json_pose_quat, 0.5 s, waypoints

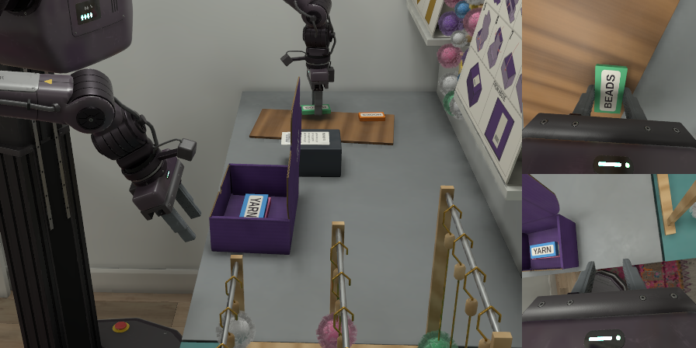R 444 -203 160, 32 37 -87, 33 -91 -26, 45. L 312 670 38, 0 0 -100, -50 87 0, 44. Base. Camera 1031 -1080 767, -41 80 -44, 89 45 -2
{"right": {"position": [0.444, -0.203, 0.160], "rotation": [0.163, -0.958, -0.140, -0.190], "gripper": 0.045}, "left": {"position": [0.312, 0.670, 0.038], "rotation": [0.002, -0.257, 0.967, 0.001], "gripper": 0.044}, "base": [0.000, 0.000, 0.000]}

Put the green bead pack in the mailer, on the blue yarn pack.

{"right": {"position": [0.443, -0.204, 0.161], "rotation": [0.163, -0.958, -0.140, -0.191]}, "left": {"position": [0.310, 0.608, 0.135], "rotation": [0.003, -0.332, 0.943, -0.002], "gripper": 0.038}}
